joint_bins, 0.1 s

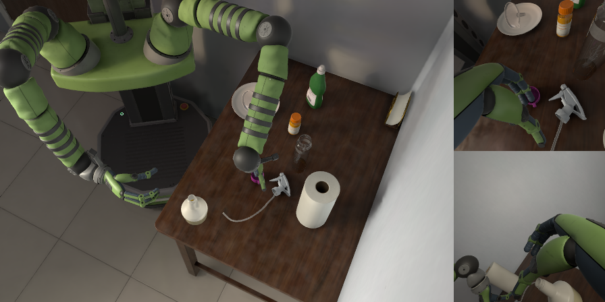R joints -15 60 -12 112 -49 -71 87, 613 94 258, -6 99 -13, 100 7 3, 60, tips 15 3 145, 23 79 144, 6 79 144. L joints 42 55 37 94 115 -74 38, 583 446 99, 30 23 -93, 95 6 32, 58, tips 15 -4 146, 23 -78 144, 6 -77 144. Torso joints 552. Camera 1227 278 1487, -49 4 -87, 13 99 -3

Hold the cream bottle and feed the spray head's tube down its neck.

126 138 128 122 138 129 120 130 128 128 128 128 128 128 128 128 128 133 130 130 119 137 126 126 127 128 128 128 128 128 128 128 128 128 128
